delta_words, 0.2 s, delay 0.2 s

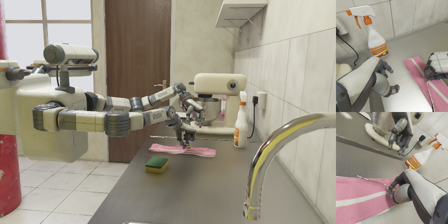R 87 394 1203, 13 98 12, 72 -18 67, 0, tips 18 41 123, 17 54 124, 7 45 63, -10 43 56, -22 42 51. L 141 325 1336, -12 90 -43, -97 -2 24, 24, tips 15 -19 124, 15 -74 125, 6 -43 74, -10 -40 66, -21 -39 60. Camera 1333, 0 19 98, 100 -2 0

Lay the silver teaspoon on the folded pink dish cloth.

R left 14 up 18 near 8 tipnear 2 ccw 5 tipright 3t504522489i504479489m500500500r500500500l501500501 L right 0 open 1t500500499m500500499r500500500l500500500
